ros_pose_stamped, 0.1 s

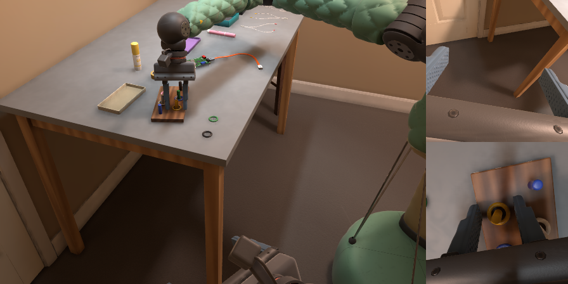R 626 -577 29, 20 28 -94, 81 -58 0, 39. L 890 -34 140, 9 -88 -47, -100 -9 -2, 110. Camera 1052 210 591, -45 -64 -62, -82 58 0
right_pose: {position: {x: 0.6264, y: -0.5774, z: 0.0287}, orientation: {x: -0.875, y: -0.451, z: -0.154, w: 0.080}}
right_gripper: {position: 0.0391}
left_pose: {position: {x: 0.8901, y: -0.0336, z: 0.1400}, orientation: {x: 0.628, y: -0.585, z: 0.386, w: 0.340}}
left_gripper: {position: 0.1100}

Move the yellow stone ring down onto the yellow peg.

right_pose: {position: {x: 0.6260, y: -0.5772, z: 0.0346}, orientation: {x: -0.877, y: -0.447, z: -0.154, w: 0.080}}
left_pose: {position: {x: 0.8900, y: -0.0339, z: 0.1401}, orientation: {x: 0.627, y: -0.585, z: 0.387, w: 0.340}}
